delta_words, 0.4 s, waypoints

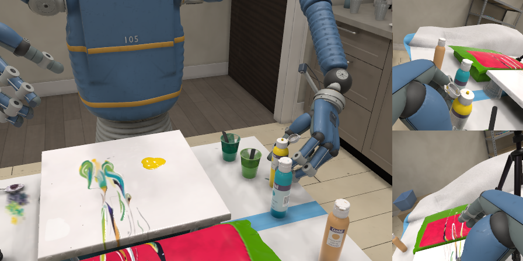R -328 300 745, 76 65 5, 3 4 -100, 154, tips 26 -17 196, 37 167 199, 7 168 200, -22 168 194. L 238 587 867, -71 69 -15, -18 3 98, 54, tips 27 -35 198, 42 -115 200, 11 -115 199, -19 -64 106. Camera 1428, 0 49 87, 100 0 0

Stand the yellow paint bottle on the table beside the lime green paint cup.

R right 0 L right 65 up 69 away 13 open 1t500500500i500500500m500500500r500500500
